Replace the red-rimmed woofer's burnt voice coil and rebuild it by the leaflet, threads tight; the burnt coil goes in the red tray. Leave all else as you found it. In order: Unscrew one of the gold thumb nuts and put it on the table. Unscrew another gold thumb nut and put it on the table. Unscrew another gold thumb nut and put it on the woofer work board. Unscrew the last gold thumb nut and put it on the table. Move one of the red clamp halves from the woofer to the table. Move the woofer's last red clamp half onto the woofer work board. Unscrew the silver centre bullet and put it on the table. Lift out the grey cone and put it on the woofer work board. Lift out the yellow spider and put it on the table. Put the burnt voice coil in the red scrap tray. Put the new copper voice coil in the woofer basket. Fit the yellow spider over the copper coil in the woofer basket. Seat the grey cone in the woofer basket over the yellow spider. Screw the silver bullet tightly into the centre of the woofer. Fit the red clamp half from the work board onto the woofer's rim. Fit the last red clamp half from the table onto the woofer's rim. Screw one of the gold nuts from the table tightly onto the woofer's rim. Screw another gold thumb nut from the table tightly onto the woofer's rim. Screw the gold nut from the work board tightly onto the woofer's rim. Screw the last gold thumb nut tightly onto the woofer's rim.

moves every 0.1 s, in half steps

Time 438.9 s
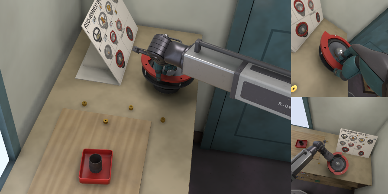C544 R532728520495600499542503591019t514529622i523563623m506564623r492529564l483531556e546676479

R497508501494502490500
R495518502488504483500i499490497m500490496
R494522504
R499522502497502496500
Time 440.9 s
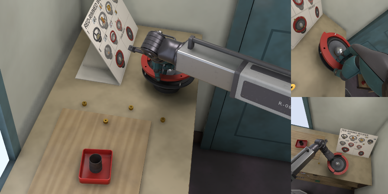C544 R531729520503600493545505589019t514529622i524563623m505564622r492529564l483531556e542675482

hold
hold
R500504500499502506500
R501508498499506511500
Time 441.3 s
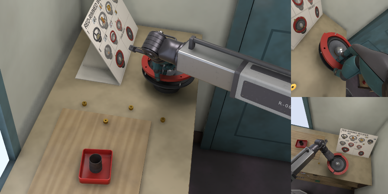C544 R531729519500600493545506589019t515530622i524563623m505564622r492529564l483531556e542675482

R501506498500504509500
hold
hold
R499500502500498500500
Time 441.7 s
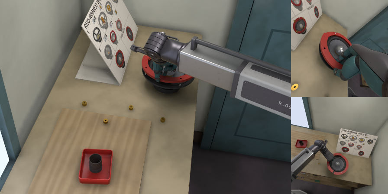C544 R531730519497600493546507588019t515530622i524563623m505564622r492529564l483531556e544676482

R502502501500496500500
hold
R499500502
hold
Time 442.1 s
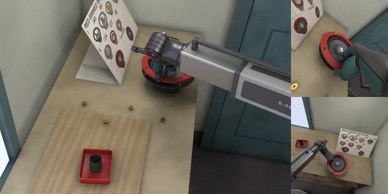C544 R532730519497600493545507589019t515530622i524563623m505564622r492529564l483531556e544676482

hold
R500508500
R500514500
R499516502
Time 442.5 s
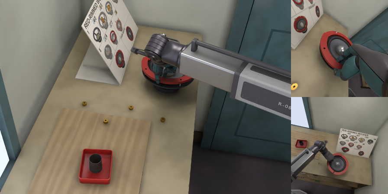C544 R532732519497600493545507589019t515530622i524563623m505564622r492529564l483531556e544677482

R499516502
R500518500
R500516500
R497510501
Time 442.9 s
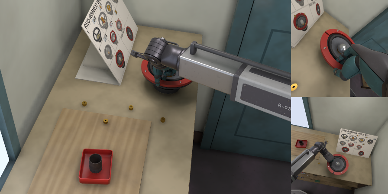C544 R532735519497600493545507589019t515530622i524563623m505564622r492529564l483531556e544680482

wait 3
R500500500t501511497i499495499m500495498r500500499
Rt501500500i500501500m500499500r500500499l501500500
Rt500499500m500501500r499500500l499500500
Rm500501500r499500500l499500500
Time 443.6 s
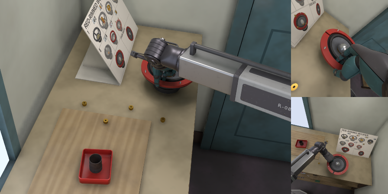C544 R531736519497600493545507589022t515527622i524564623m506565623r492529564l482531556e544681481

Rt500500499i500501500m500501500r500500499l500500501
Rt500499500i500501500m500502500r501500500l501500500
Ri500502500m500503500
Rt500499500i500502500
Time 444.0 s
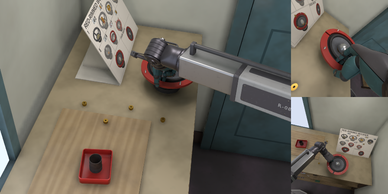C544 R531735519497600493545507589025t514526622i524565623m506566622r493529565l483531556e544681481

Ri500502500
R499496502i500502500m500503500
R497474501500498500500
R494454499500492500500i500502500m499503500
R477454489500462500500i500502500m500500501r499500503l500500506
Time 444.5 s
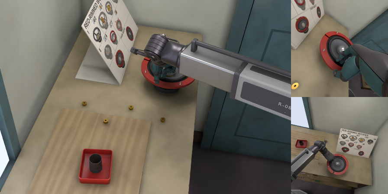C544 R531730519497600493542507590027t514526622i524567623m505569622r493529565l483531556e544676481

R457464479503430499500t500501500i500501500m501499501l500499507
R446480474504414500500r499501509l500500507
R442494472504408502500t501501500l500501509
R443500470504408502500r500501505
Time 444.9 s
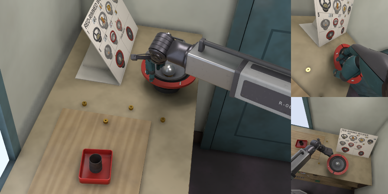C544 R520725514502600495484505599027t515527622i524569623m506568623r492529573l482531564e549672475

R444504469503408504500r500501503
R444516469502408505500r500501503
R451530472502416505500l500501502
R464552478502438505500l500501502
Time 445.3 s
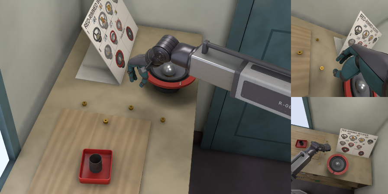C544 R509728507502600499427502568027t515527622i524568623m506568623r492531577l482532569e551675477

R477570487500462504500l500501502
R489580495499482502500
R496582498
R500572500
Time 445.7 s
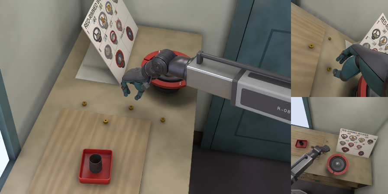C544 R506744505501600500416500554027t515527622i524568623m506568623r492531578l482532570e551689479

R500556500499500502500
R500532500
hold
R499500502
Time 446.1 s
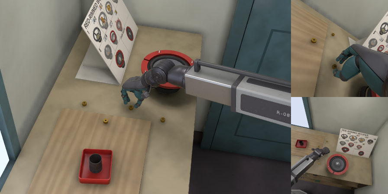C544 R506752505500600500416500554027t515527622i524568623m506568623r492531578l482532570e551696479

hold
R499502502
R500512500
R500522500
R498524499
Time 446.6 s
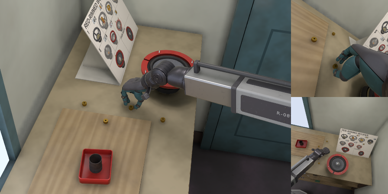C544 R506754505500600500416500554027t515527622i524568623m506568623r492531578l482532570e551698479

R498522499
hold
hold
Rt500502500i500498500m500497500
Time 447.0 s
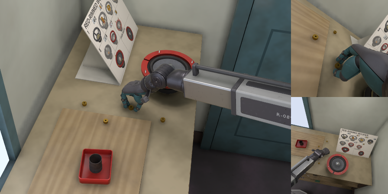C544 R506757505500600500416500554026t515527622i524568623m506568623r492531578l482532570e551700479

Rt500505500i500495500m500494500
Rt500505500i500495500
Rt500505500i500494500m500494500
Rt500505500i500494499m500496500
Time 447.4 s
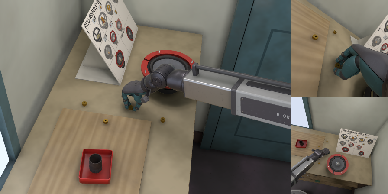C544 R506757505500600500416500554015t515532622i524562623m506562623r492531578l482532570e551700479

Rt500502500i500498500m500499500
Rt500505498i500498499m500497498r500500499
Rt500506498i499498500m500496498r500499496l501499496
Rt500506498i499497499m500495498
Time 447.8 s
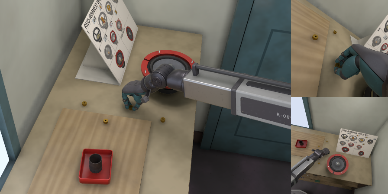C544 R506757505500600500416500554011t516534622i524561622m506560623r492531577l482532569e551700479

Rr500499496
Rr500499496l501499496
Rt500506498r500499496
Rr500499496l501500496
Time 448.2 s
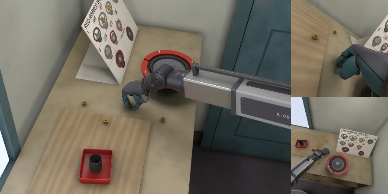C544 R506757505500600500416500554011t515534622i523560622m507560623r492529572l483531563e551700479

R500498500r500499496l501500497
R499476502i500497500r500499496
R499448502t500506498r500500496l501500498
R502424501
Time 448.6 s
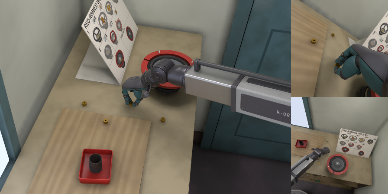C544 R506752505500600500416500554010t516534622i524560622m507560623r492529569l483531560e551696479

R500410500
R499404502r500500497
R503410508500494500500
R524428529498474499500
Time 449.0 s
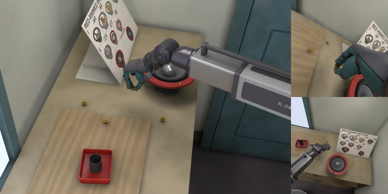C544 R507729506500600500413500550010t515534622i524560622m507560623r492529567l483531559e552679479

R546450551498452499500
R564476569498436499500
R575494579498426499500
R579502580497422501500
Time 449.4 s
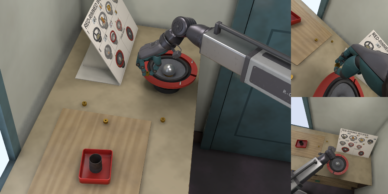C544 R521724521501600500400501503010t515534622i524560622m507560623r492529567l483531559e564673501

R582504578497420501500
R585504572498420499500
R588504571498420499500
R590504568498422499500
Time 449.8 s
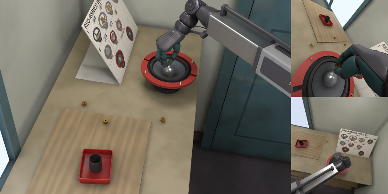C544 R540725536499600501416500446010t515534622i524560622m507560623r492529567l483531559e574673529

R591504564498426499500
R591502560499450497500
R588502553499478497500
R575504543499496497500
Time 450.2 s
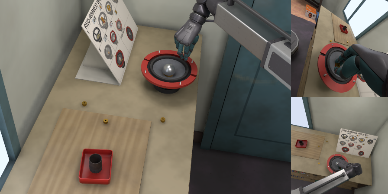C544 R558725547499600501435500424010t515534622i524560622m507560623r492529567l483531559e584673547

R557504530499504497500
R532502517499506497500
hold
hold
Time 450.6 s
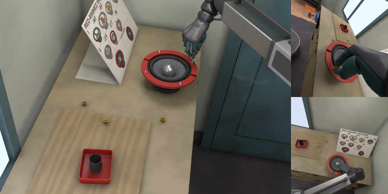C544 R566725551500600500433500426010t515534622i524560622m507560623r492529567l483531559e591674551

hold
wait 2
R499500497
hold
R498500499
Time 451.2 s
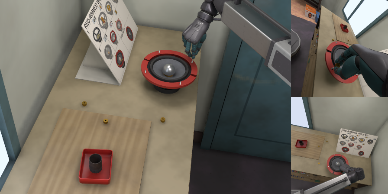C544 R566725551500600500433500426010t515534622i524560622m507560623r492529567l483531559e591674551

hold
hold
R497516501
R497530501
R497530501
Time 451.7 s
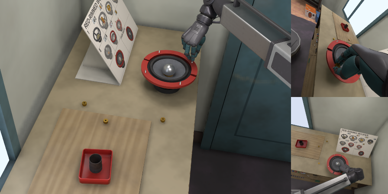C544 R565729551500600500433500426010t515534622i524560622m507560623r492529567l483531559e591677551

R499522502
R500512500
hold
hold
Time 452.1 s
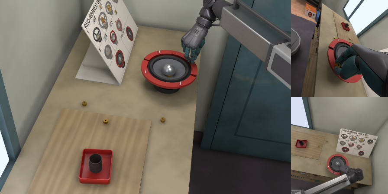C544 R566732551500600500433500426010t515535621i524559622m507560623r492529567l483531559e591679551

hold
R497500501500484500500t501511496i499495499m499494498r499501498
R497502501500468500500t502518493i498492498m499491497
R497506501500456500500m499491496r499500497l500500499
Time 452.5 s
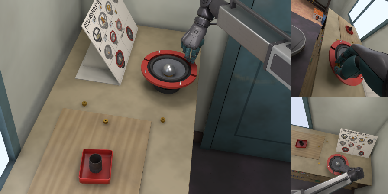C544 R565732551500600500446500416008t515535621i523559622m506559623r492529566l483531559e588680553

R498506499500450500500t502518493i499491497m500490496
R496504498498456499500t501517494i499492498m500492497r500500497
R496502498498474499500t500516494m500494498
R498504499501526498500m500495498r500500498l501500500
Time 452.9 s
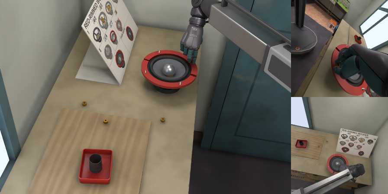C544 R565733551500600500466500406008t518535622i524558622m506557622r492529565l483531557e581680556

R498502499501580498500t498514495i499494498m500497499
R498502499500608500500t498511496i499495499m500498499
R498502499502614501500t498509497i499497499m500499500
R497502501502612501500t499507498i499499500m500499500
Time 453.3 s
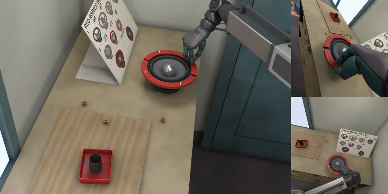C544 R566733551501600500410501457009t514534622i524558622m506558623r492529564l483531557e596680545

R497502501502610501500t500505498m500499500r500501500l501500503
R497502501502612501500t501504499i500501500m500499500r500501502l501500504
R497502501502614501500r499501504l501500506
R499502502504612502500t501507498i500499500r499500504
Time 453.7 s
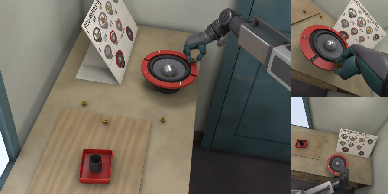C544 R566733551501600498407501537011t514533622i524559622m506559623r492530568l483530561e602680525

R500502500504612500500t501508498m500497499r499500501
R500500500504608500500t501509497i499497499r500500498l501501500
R499500502503604499500m500496498r500500497
R499500502503606499500i499496499r500500496l501500498
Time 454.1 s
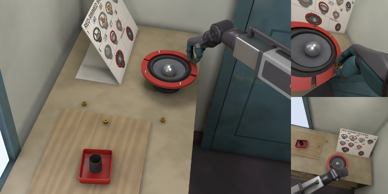C544 R566733551500600498453502588010t514535622i524560622m506559624r492530569l483531561e595679507

R499500502504606497500t502511496i499493498m500494497
R499500502504608497500t503518493i498489497m499491496r500500497
R499500502504610497500t503522491i497488496m499489495r500500497l500500499
R499500502504612497500r500500496
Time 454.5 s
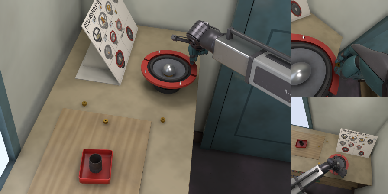C544 R566733551499600499541501591008t515535621i524559622m506558623r492529566l483530559e577680504

R499500502504614497500l501501499
R499500502501612498500m500491496l501500499
R499500502499610497500
R500500500499612497500
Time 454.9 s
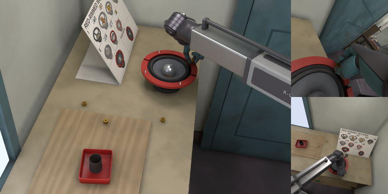C544 R566733551499600500591501541008t515535622i523559622m506558623r492529564l483531557e558680517

R500502500499610497500t502519492i499490497m499492496
R500500500499578497500t501509497i499495499m500496498
R502500501498532499500t500499500i499500500m500501500r500500501l500500501
R502500501498508499500i499500500r500500501l500500501
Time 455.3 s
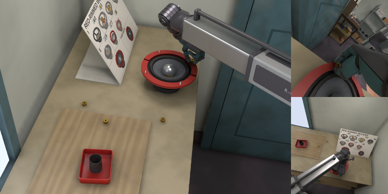C544 R566733551500600500599500486011t515533622i523560622m506559623r492529565l483530557e553681531

Rt500499500i500501500m500501500r500501500l500501500
Ri500501500r500500499l501500500
Rt500499500i500502500m500502500
Rt500495500i500506500m500506500r500500502l500500502
Ri500507500m500507500r499500507l500500506
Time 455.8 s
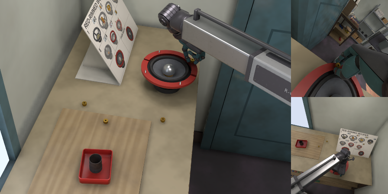C544 R566733551500600500599500486015t515531622i523562623m506561623r493529565l483531557e553681531

Rr499501506l500500507
Rt500499500l500501508
Rr500501503l500501504
Ri500499500r500501503
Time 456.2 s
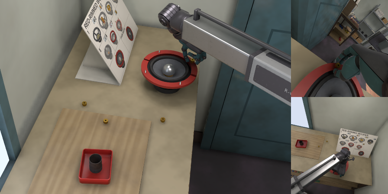C544 R566733551500600500599500486024t515528622i523568623m506567623r492530573l482531565e553681531

Ri500498500r500501503l500501502
Rr499501503l500501502
Rl500501502
R497500501500468500500r500500502l500501502
R497496501499422502500l500501502
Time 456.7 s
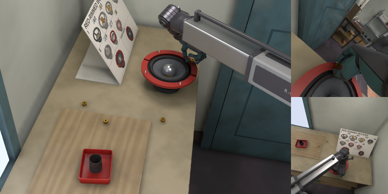C544 R565733551500600500600500504023t515528622i523566623m506567623r491531576l482532568e553681529

R498494499499396502500r500500502
R499496497500390500500l501500503
R499498497502390501500
R499498497502388501500l500500501
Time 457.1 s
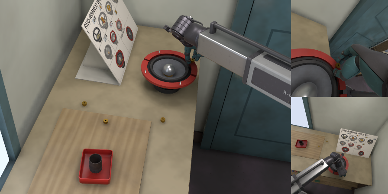C544 R565733551500600499573501568023t515528622i523566623m506567623r491532578l482533570e564680511

R501498498502388501500l500500501
R501498498500388500500
R500498500499390502500
R500498500501392503500
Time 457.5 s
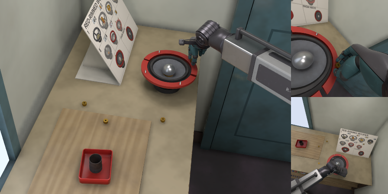C544 R566732551501600498488502599023t515528622i523566623m506567623r491532579l482532571e584679503

R500498500501394503500
R500496500500394504500
R501496503498394504500
R500498504498390504500
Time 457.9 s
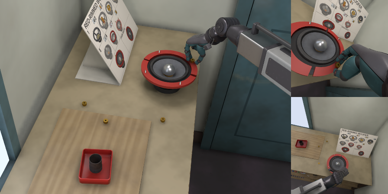C544 R566732551502600500421502561023t515528622i523566623m506567623r491532579l482532571e599679512

R498500504498388504500
R498500504498388504500
R498500504496390503500
R497500501496390503500
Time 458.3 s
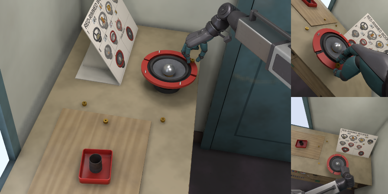C544 R566732551501600501400501493023t515528622i523566623m506567623r491532579l482532571e602679533

R499502502497388501500
R496502503497388501500
R496500503496390500500
R496500503496388498500
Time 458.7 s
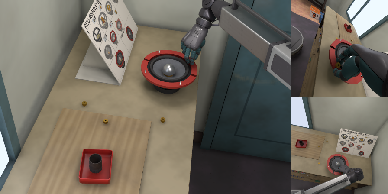C544 R566733551499600501446500416023t515528622i523566623m506567623r491532579l482532571e590680552

R497500501496412498500
R497498501496458498500
R496498498498490499500
R498500499
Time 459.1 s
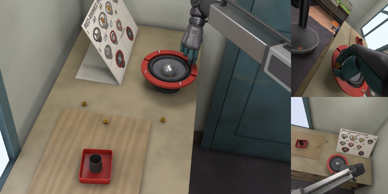C544 R566733551499600500473500404023t515528622i523566623m506567623r491532579l482532571e580680556

hold
Rt500504500i500499500m500496500
Rt500505500i500497500m500495500
Rt500505500m500495500
Rt500505500i500497500m500495500
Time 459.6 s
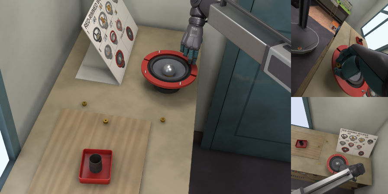C544 R566733551500600500473500404016t515532622i523564623m506562623r491532579l482532571e580680556

Ri500497500m500497500
Rt500501500i500497500
Rt500499500i500497500m500500499
Rt501508497m500495498r500499498l501500499
